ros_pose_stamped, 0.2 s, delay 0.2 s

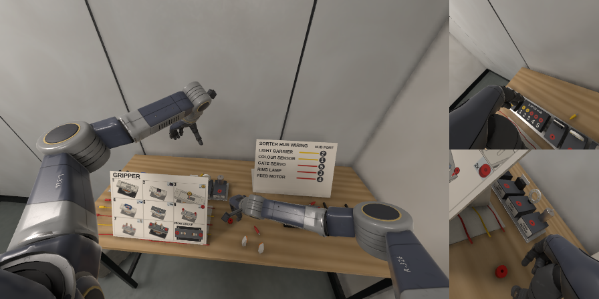R 532 64 66, 0 0 -100, 81 59 -1, 21, tips 15 22 124, 15 72 125, 6 43 74, -10 40 66, -22 39 60. L 636 286 383, 13 -8 -99, -36 -93 3, 96, tips 15 12 123, 21 -106 124, 4 -106 125, -13 -107 122, -28 -104 102. Base. Camera 120 21 755, 77 18 -61, 22 -98 0
right_pose: {position: {x: 0.5320, y: 0.0641, z: 0.0657}, orientation: {x: -0.453, y: -0.892, z: 0.003, w: 0.000}}
right_gripper: {position: 0.0212}
right_thumb: {thumb_x: 0.0146, thumb_y: 0.0217, thumb_z: 0.1240}
right_index: {index_x: 0.0150, index_y: 0.0722, index_z: 0.1249}
right_middle: {middle_x: 0.0064, middle_y: 0.0434, middle_z: 0.0744}
right_ring: {ring_x: -0.0100, ring_y: 0.0401, ring_z: 0.0662}
right_little: {little_x: -0.0215, little_y: 0.0386, little_z: 0.0596}
left_pose: {position: {x: 0.6362, y: 0.2858, z: 0.3829}, orientation: {x: 0.980, y: -0.182, z: 0.073, w: 0.029}}
left_gripper: {position: 0.0960}
left_thumb: {thumb_x: 0.0150, thumb_y: 0.0120, thumb_z: 0.1231}
left_index: {index_x: 0.0211, index_y: -0.1057, index_z: 0.1242}
left_middle: {middle_x: 0.0040, middle_y: -0.1062, middle_z: 0.1253}
left_ring: {ring_x: -0.0126, ring_y: -0.1069, ring_z: 0.1215}
left_little: {little_x: -0.0282, little_y: -0.1044, little_z: 0.1022}
base: {forward: 0.0000, left: 0.0000, turn_left: 0.000}

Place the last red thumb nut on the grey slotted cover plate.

right_pose: {position: {x: 0.5266, y: 0.0869, z: 0.0470}, orientation: {x: -0.432, y: -0.902, z: 0.000, w: 0.000}}
right_gripper: {position: 0.0213}
right_thumb: {thumb_x: 0.0144, thumb_y: 0.0217, thumb_z: 0.1242}
right_index: {index_x: 0.0149, index_y: 0.0725, index_z: 0.1249}
right_middle: {middle_x: 0.0064, middle_y: 0.0434, middle_z: 0.0745}
right_ring: {ring_x: -0.0100, ring_y: 0.0403, ring_z: 0.0667}
right_little: {little_x: -0.0213, little_y: 0.0386, little_z: 0.0596}
left_pose: {position: {x: 0.6362, y: 0.2859, z: 0.3832}, orientation: {x: 0.980, y: -0.182, z: 0.073, w: 0.029}}
